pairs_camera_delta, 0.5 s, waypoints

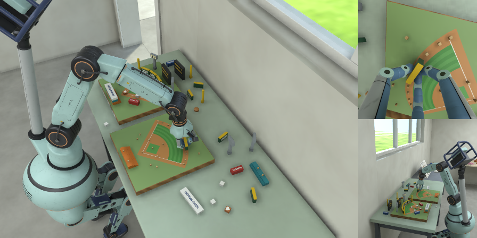R 23 106 1393, 13 64 76, -98 21 -1, 8, tips 0 -17 147, 6 6 144, -7 6 144. Base. Camera 1154, -1 -68 -74

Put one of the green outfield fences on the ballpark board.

position x=+0 y=+5 z=+5 rotation rx=-0.2 ry=-0.5 rz=+0.8 grip=-8 thumb thumb_x=+0 thumb_y=+9 thumb_z=-4 index index_x=-4 index_y=-6 index_z=-3 middle middle_x=+3 middle_y=-4 middle_z=-2 | base forward=+0 left=+0 turn_left=+0.0
